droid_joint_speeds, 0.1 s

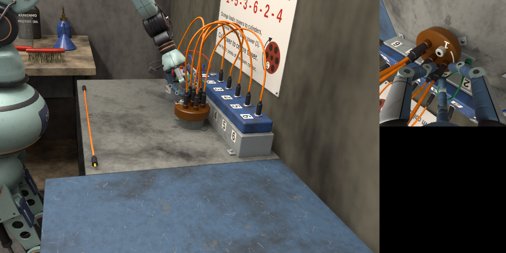R joints -7 35 107 -69 27 -8, 580 -38 109, 40 -38 -84, 30 91 -27, 28, tips 0 -22 146, 18 11 146, -20 11 147. Torso joints 322. Base. Camera 192 -1217 552, 30 86 -42, 95 -29 8

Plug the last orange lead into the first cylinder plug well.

[-0.09, -0.08, -0.02, 0.44, 0.18, -0.22, 0.86, 0.000, 0.048, -0.015, -0.059, -0.044, -0.028, 0.068, -0.038, -0.031, 0.000, 0.000, 0.000, 0.00]
